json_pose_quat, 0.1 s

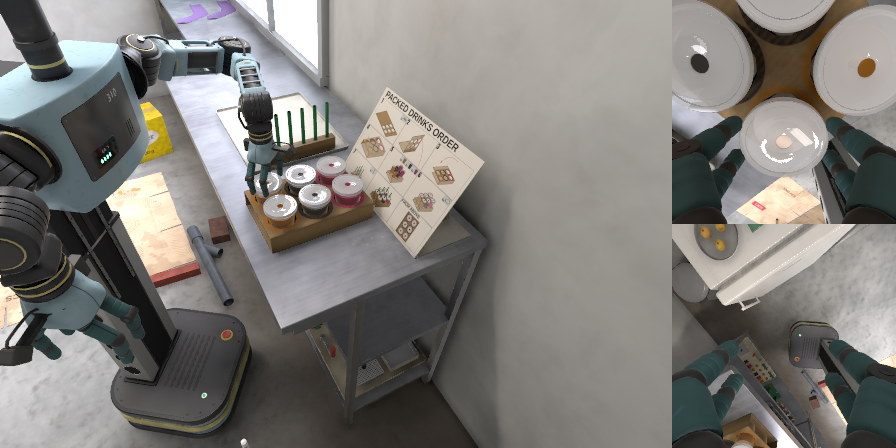R 309 -413 1188, 0 0 -100, -100 -9 0, 84, tips 18 -50 132, 19 50 131, -19 50 131, -19 -50 131. L 370 188 1008, 0 0 -100, -16 -99 0, 76, tips 18 46 131, 19 -46 131, -19 -47 131, -19 47 131. Base. Camera 673 -648 1698, -9 71 -70, 99 14 1
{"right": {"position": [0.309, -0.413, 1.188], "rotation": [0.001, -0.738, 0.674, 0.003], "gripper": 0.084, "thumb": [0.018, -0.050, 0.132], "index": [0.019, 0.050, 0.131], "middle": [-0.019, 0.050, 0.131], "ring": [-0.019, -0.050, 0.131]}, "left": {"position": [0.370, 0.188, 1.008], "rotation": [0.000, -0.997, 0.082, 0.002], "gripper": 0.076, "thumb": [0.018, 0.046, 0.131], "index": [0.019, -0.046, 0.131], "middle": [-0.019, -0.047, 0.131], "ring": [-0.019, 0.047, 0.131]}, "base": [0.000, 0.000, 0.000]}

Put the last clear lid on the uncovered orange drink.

{"right": {"position": [0.308, -0.413, 1.188], "middle": [-0.019, 0.050, 0.132]}, "left": {"position": [0.370, 0.188, 1.000], "rotation": [0.001, -0.997, 0.082, -0.001], "gripper": 0.062, "thumb": [0.018, 0.044, 0.131], "index": [0.019, -0.041, 0.131], "middle": [-0.019, -0.043, 0.131], "ring": [-0.019, 0.042, 0.131]}}
